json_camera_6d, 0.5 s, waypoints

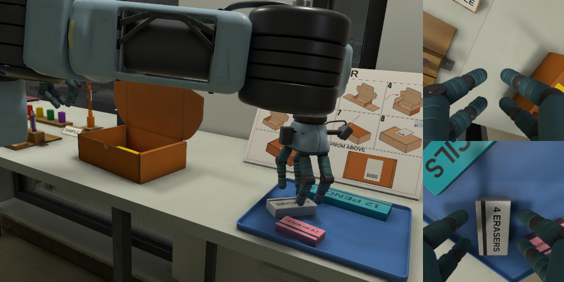R 169 92 668, -6 96 27, 27 27 -92, 53, tips 19 -34 131, 19 35 131, -19 35 131, -19 -35 131. L -405 -111 966, 13 93 34, 99 -11 -7, 13, tips 19 15 131, 19 -15 131, -19 -15 131, -19 15 131. Base. Camera 1174, 5 -96 -27
{"right": {"position": [0.169, 0.092, 0.668], "rotation": [0.961, -0.018, 0.277, 0.271, 0.275, -0.922], "gripper": 0.053, "thumb": [0.019, -0.034, 0.131], "index": [0.019, 0.035, 0.131], "middle": [-0.019, 0.035, 0.131], "ring": [-0.019, -0.035, 0.131]}, "left": {"position": [-0.405, -0.111, 0.966], "rotation": [0.031, -0.349, 0.937, 0.991, -0.110, -0.074], "gripper": 0.013, "thumb": [0.019, 0.015, 0.131], "index": [0.019, -0.015, 0.131], "middle": [-0.019, -0.015, 0.131], "ring": [-0.019, 0.015, 0.131]}, "base": [0.000, 0.000, 0.000]}

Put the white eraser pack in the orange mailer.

{"right": {"position": [0.169, 0.121, 0.676], "rotation": [0.961, -0.020, 0.275, 0.270, 0.276, -0.922], "gripper": 0.053, "thumb": [0.019, -0.034, 0.131], "index": [0.019, 0.035, 0.131], "middle": [-0.019, 0.035, 0.131], "ring": [-0.019, -0.035, 0.131]}, "left": {"position": [-0.405, -0.111, 0.966], "rotation": [0.031, -0.348, 0.937, 0.991, -0.111, -0.074], "gripper": 0.014, "thumb": [0.019, 0.015, 0.131], "index": [0.019, -0.015, 0.131], "middle": [-0.019, -0.015, 0.131], "ring": [-0.019, 0.015, 0.131]}, "base": [0.000, 0.000, 0.000]}
